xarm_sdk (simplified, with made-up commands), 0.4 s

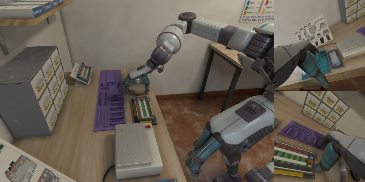R 674 -404 78, 4 -2 -100, 91 -40 4, 89, tips 21 3 153, 34 112 154, 9 112 155. L 665 188 271, 0 0 -100, -100 0 0, 119, tips 22 14 152, 30 -130 154, 6 -130 154. Base. Camera 925 361 621, -26 -79 -56, -95 31 0
right.set_servo_cartesian([673.6, -404.4, 78.0, 177.4, 0.1, 66.1])
right.set_gripper_position(633)
right.move_thumb(20.7, 3.2, 153.1)
right.move_index(34.0, 112.3, 154.2)
right.move_middle(9.3, 112.3, 154.7)
left.set_servo_cartesian([664.6, 188.1, 270.8, 180.0, 0.0, -90.0])
left.set_gripper_position(850)
left.move_thumb(21.5, 13.6, 151.9)
left.move_index(29.9, -129.6, 153.6)
left.move_middle(5.8, -130.1, 154.5)
base.move(0.0, 0.0, 0.0)

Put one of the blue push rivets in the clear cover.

right.set_servo_cartesian([674.2, -416.1, 79.8, 176.9, 0.0, 64.5])
right.move_thumb(20.8, 2.9, 153.1)
right.move_index(34.0, 112.9, 154.2)
left.set_servo_cartesian([665.4, 188.7, 270.6, 180.0, 0.0, -90.0])
base.move(0.1, 0.1, 0.0)
